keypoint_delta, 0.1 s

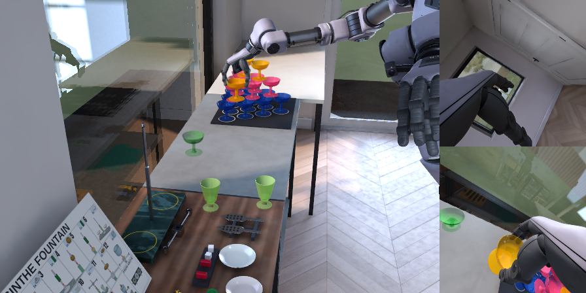R 57 552 1676, 0 100 -1, -90 1 43, 64, tips 15 8 124, 24 88 125, 5 88 125, -12 43 55, -28 40 51. L 282 286 593, -2 81 -58, 59 48 65, 96, tips 15 12 123, 26 -105 124, 5 -106 125, -16 -106 122, -40 -102 103. Base. Camera 762, -1 44 90, 100 1 0

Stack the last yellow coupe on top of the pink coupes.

R501489555482500500519499503t501515499i499491500m500493499r500499501l500500500 L500500500500500500500500500 B500500500
